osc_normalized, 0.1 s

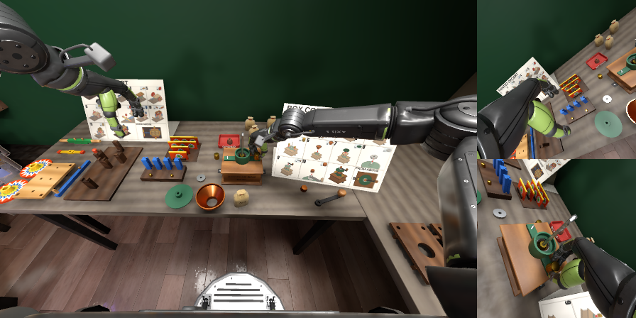R 551 -74 112, 0 -1 -100, 80 59 0, 17, tips 15 31 124, 24 64 125, 6 62 124, -10 40 61, -21 40 55. L 458 288 323, 0 0 -100, -100 2 0, 75, tips 15 -2 125, 24 -92 125, 7 -92 126, -10 -40 66, -21 -39 60. Base. Head 0 47. Camera 102 1 559, 69 0 -73, 0 -100 0

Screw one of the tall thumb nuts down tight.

[0.000, 0.000, 0.000, -0.001, 0.002, -0.216, 0.96, 0.000, 0.006, -0.003, 0.000, 0.000, 0.000, 0.000, 0.000, 0.000, 0.000, 0.000, 0.000, 0.000, 0.000, 0.000, 0.000, 0.000, 0.000, 0.000, 0.000, 0.000, -0.56, 0.000, 0.000, 0.000, 0.000, 0.000, 0.000, 0.000, 0.000, 0.000, 0.000, 0.000, 0.000, 0.000, 0.000, 0.000, 0.000, 0.000, 0.000, 0.000, 0.000]
